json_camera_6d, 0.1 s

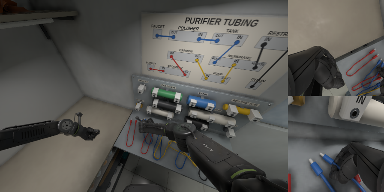R 25 235 832, -25 45 86, 81 -38 44, 1, tips 15 27 91, 16 46 92, 5 37 62, -8 34 56, -18 33 50. L -280 234 613, 92 22 33, 40 -55 -73, 15, tips 14 -20 91, 14 -58 91, 5 -37 62, -9 -33 56, -18 -33 50. Base. Head 0 44. Camera 746, 0 -72 -69
{"right": {"position": [0.025, 0.235, 0.832], "rotation": [-0.527, -0.807, 0.267, 0.812, -0.385, 0.439], "gripper": 0.001, "thumb": [0.015, 0.027, 0.091], "index": [0.016, 0.046, 0.092], "middle": [0.005, 0.037, 0.062], "ring": [-0.008, 0.034, 0.056], "little": [-0.018, 0.033, 0.050]}, "left": {"position": [-0.280, 0.234, 0.613], "rotation": [-0.019, -0.804, 0.595, 0.399, -0.551, -0.733], "gripper": 0.015, "thumb": [0.014, -0.020, 0.091], "index": [0.014, -0.058, 0.091], "middle": [0.005, -0.037, 0.062], "ring": [-0.009, -0.033, 0.056], "little": [-0.018, -0.033, 0.050]}, "base": [0.000, 0.000, 0.000], "head": [-0.001, 0.759]}

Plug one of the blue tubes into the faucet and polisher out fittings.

{"right": {"position": [0.023, 0.236, 0.829], "rotation": [-0.526, -0.808, 0.266, 0.812, -0.384, 0.439], "gripper": 0.000, "thumb": [0.015, 0.032, 0.090], "index": [0.016, 0.049, 0.092], "middle": [0.005, 0.036, 0.063], "ring": [-0.008, 0.034, 0.056], "little": [-0.018, 0.033, 0.050]}, "left": {"position": [-0.280, 0.234, 0.613], "rotation": [-0.019, -0.804, 0.594, 0.399, -0.551, -0.733], "gripper": 0.015, "thumb": [0.014, -0.020, 0.091], "index": [0.014, -0.058, 0.091], "middle": [0.006, -0.037, 0.062], "ring": [-0.009, -0.033, 0.056], "little": [-0.018, -0.033, 0.051]}, "base": [0.000, 0.000, 0.000], "head": [-0.003, 0.760]}
